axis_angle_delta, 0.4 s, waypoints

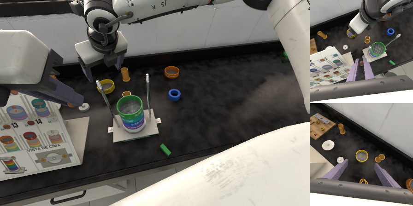R 576 5 1055, 50 18 -85, 34 -94 0, 105. L 372 77 1139, 38 -16 -91, -39 -92 -1, 17. Base. Head -22 51. Camera 141 -28 1343, 59 -24 -77, -37 -93 0

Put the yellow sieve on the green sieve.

right position: 7.0 2.0 -8.3; rotation: -0.07 0.20 0.98 9.2
left position: -1.2 -10.3 -3.2; rotation: 0.04 0.23 0.97 12.2; gripper: 1.2
base: 0.0 0.0 0.0
head: 0.1 0.0
